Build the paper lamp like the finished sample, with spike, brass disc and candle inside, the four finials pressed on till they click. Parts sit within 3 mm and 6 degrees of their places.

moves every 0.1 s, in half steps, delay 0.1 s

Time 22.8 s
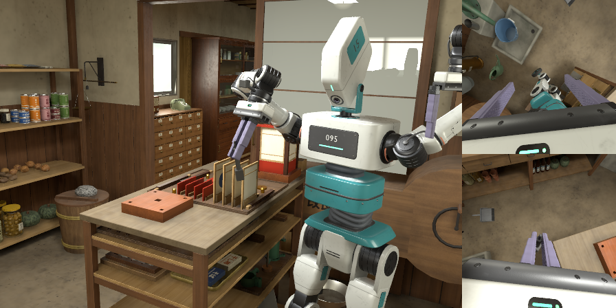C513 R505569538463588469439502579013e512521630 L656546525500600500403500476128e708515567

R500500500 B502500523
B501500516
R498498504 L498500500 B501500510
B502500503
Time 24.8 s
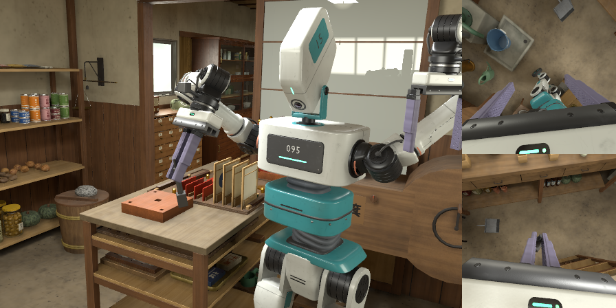C513 R466570481465588467433502575013e468521575 L617547478500600501405500469128e667515522

B499500485
B500500477
R496502500 B500500469
R498500502 B500500462
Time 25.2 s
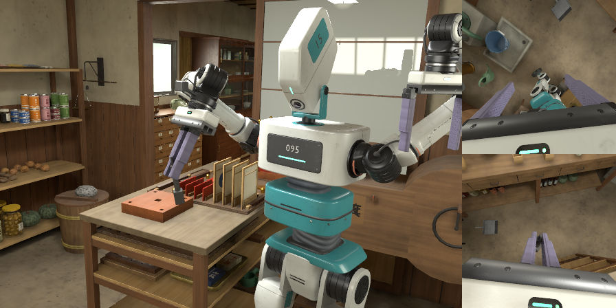C513 R461569488463588469437502578013e468521583 L612546476500600500403500474128e663515517

B501500456
L498500500 B501500450
B500500444
R500498502 B500500438
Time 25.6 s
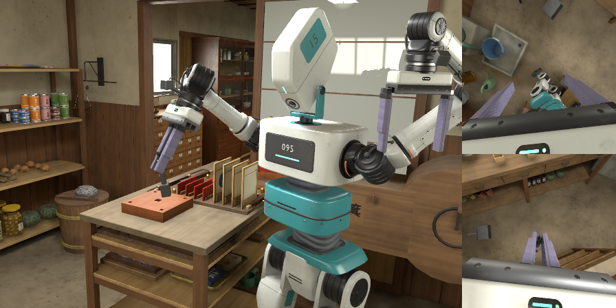C513 R449570505459588474449502586013e470521599 L597547472500600500401500488128e652515504

B500500434
R500498502 B500500430
B500500426
B500500422
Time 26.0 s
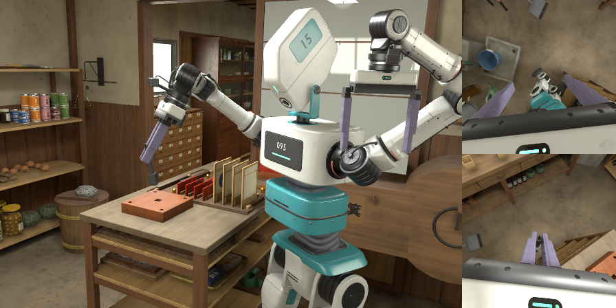C513 R437569532455588483468502595013e476521621 L574546469500600500400500509128e635515489

B500500420
B500500419
L500500500 B500500418
B500500417
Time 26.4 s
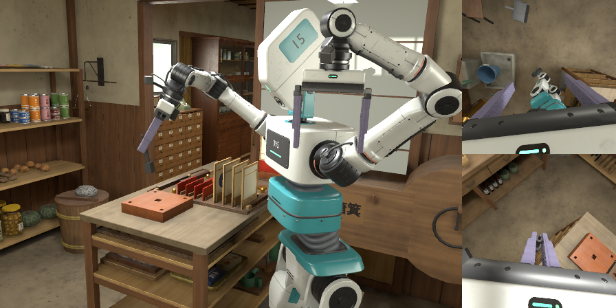C513 R429569567452588494492502600013e489521643 L548546473500600500406500533128e610515476

R500498502500502500500 B500500417
B500500419
B500500421
B500500424
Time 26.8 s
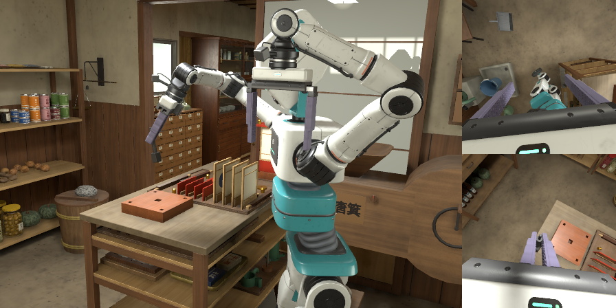C513 R431569604452588507518502598013e508521662 L522546482500600500417500556128e584515470

B500500427
B500500431
R500498498 B500500435
B500500440
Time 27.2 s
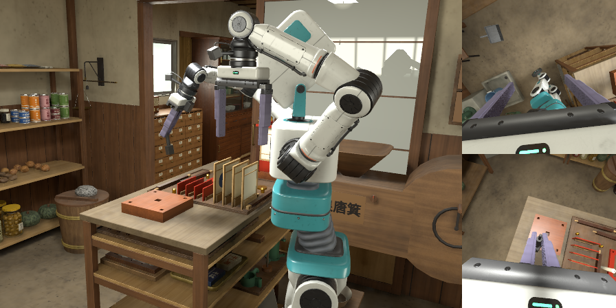C513 R440569634455588517539502592013e527521674 L502546496500600500431500572128e560515471

B500500446
B500500452
R502500498 L502500498 B500500458
B500500465
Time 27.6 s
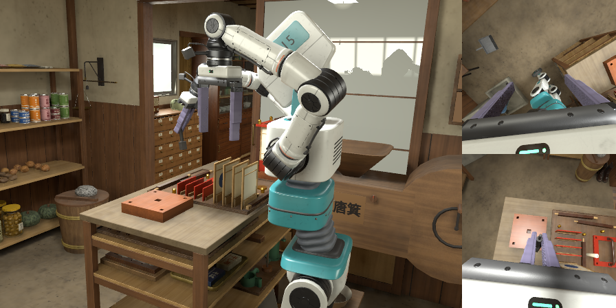C513 R450569655458588524553502585013e542521680 L490546509500600500444500583128e544515474

R500498498 B500500472
B500500480
B500500487
R500498498500498500500 L502500498
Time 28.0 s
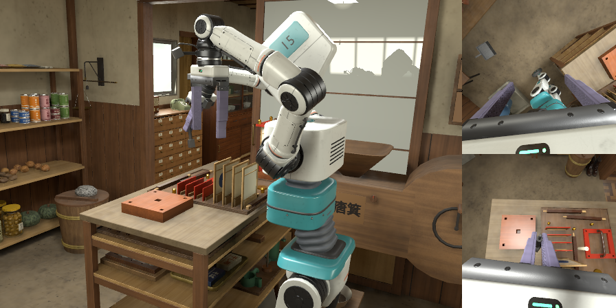C513 R457569664460588527560502580013e549521682 L484546515500600500450500587128e537515476

hold
R500500498
hold
hold
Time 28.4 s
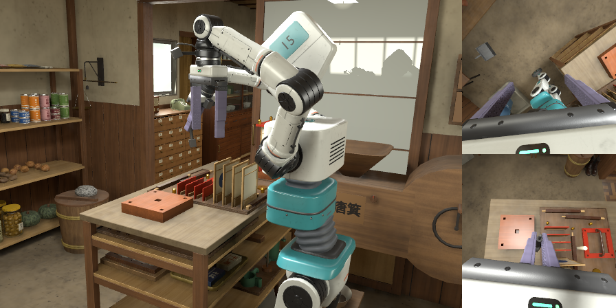C513 R457569664460588527559502580013e549522682 L484546515500600500451500587128e537515476

hold
R491512493500494500500
R479528488500486502500
R464546482500480504500
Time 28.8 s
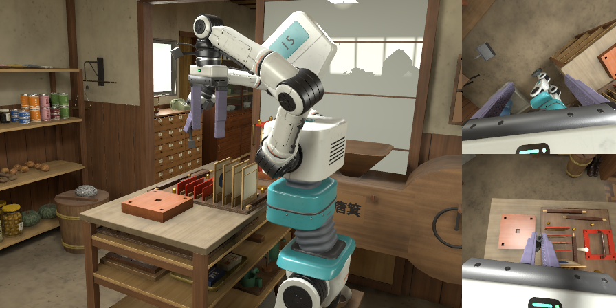C513 R455573663458587525555502583013e548523682 L484546515500600500451500587128e537515476

R455556476501474506500
R449566471501468506500
R445572470501466508500e477542508
R443574470501466510500e477544506
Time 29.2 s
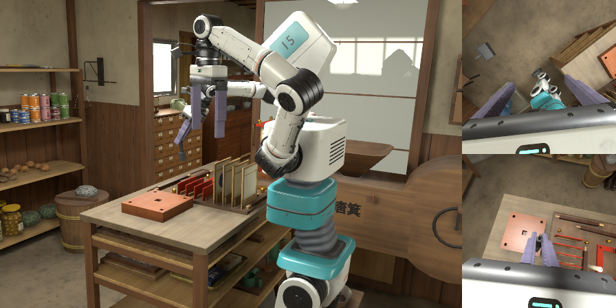C513 R443587657450585515535504593013e542532684 L484546515500600500451500587128e537515476

R442574468503466512500e474548505
R444576468505468512500e472550501
R447576469505468512500e474552499
R453570475505472512500
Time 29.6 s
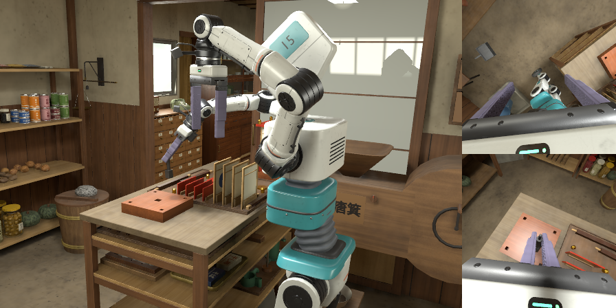C513 R431604650440580504511503599013e536543685 L484547515500600500451500587128e537515476

R462566480505478510500
R474558485503486508500
R483548492501492506500
R491538495500496502500
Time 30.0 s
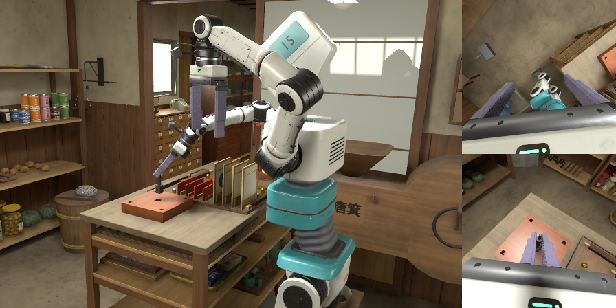C513 R425617647436576499499501600013e533552684 L484546515500600500451500587128e537515476

R498528498
R500514500
hold
R502498500
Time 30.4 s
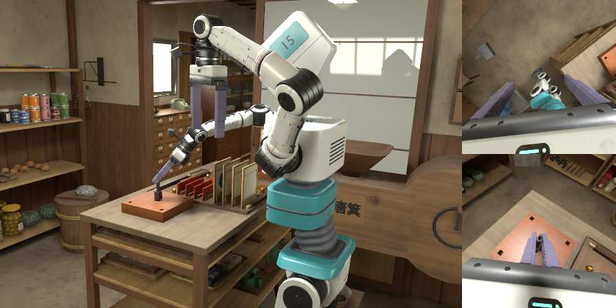C513 R424621646436577498498501600013e532555684 L484546515500600500451500587128e537515476

hold
hold
R500500500e500494498
R500502498e500496498
R500506498e498502498
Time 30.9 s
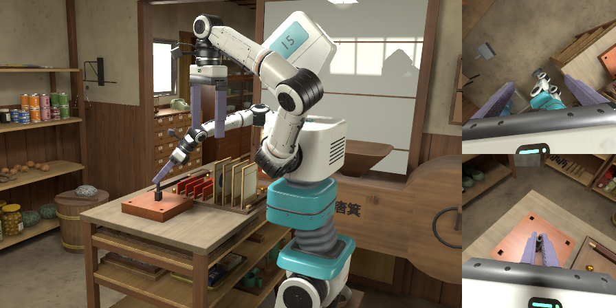C513 R424622646436577498498501600013e532554683 L484546515500600500451500587128e537515476

R500510500e500504500
R500510500e500502500
R500510500
R502508500
